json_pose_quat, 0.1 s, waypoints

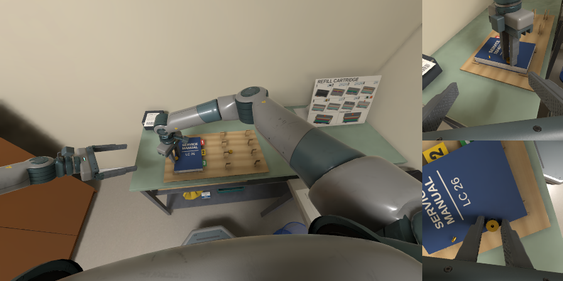R 546 121 54, 0 0 -100, -83 56 0, 31. L 513 310 165, 40 -75 -53, -88 -47 0, 128. Base. Head -8 53. Camera 129 -7 738, 59 -9 -80, -14 -99 0
{"right": {"position": [0.546, 0.121, 0.054], "rotation": [0.001, 0.471, -0.882, 0.000], "gripper": 0.031}, "left": {"position": [0.513, 0.310, 0.165], "rotation": [0.250, 0.749, -0.451, 0.416], "gripper": 0.128}, "base": [0.000, 0.000, 0.000], "head": [-0.139, 0.923]}

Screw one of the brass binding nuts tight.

{"right": {"rotation": [0.001, 0.466, -0.885, 0.000], "gripper": 0.014}, "left": {"rotation": [0.250, 0.749, -0.450, 0.417]}, "head": [-0.136, 0.920]}
